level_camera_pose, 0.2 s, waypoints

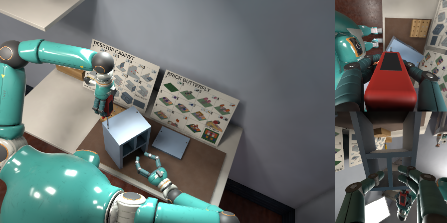R 36 1120 538, -64 1 77, -77 0 -64, 30, tips 0 -24 145, 12 22 146, -12 23 146. L -127 867 626, 0 100 -3, 42 3 91, 35, tips 0 26 144, 12 -27 146, -12 -26 145. Base. Camera 1284, 11 80 58, 99 -13 0
R509780385436501577423500436030t500500500i500500500m500500500 L468717407500600497542503591035t500500500i500500500m500500500 B500500500

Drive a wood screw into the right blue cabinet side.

L468719407499600497543503590020t500464482i500530489m500528490
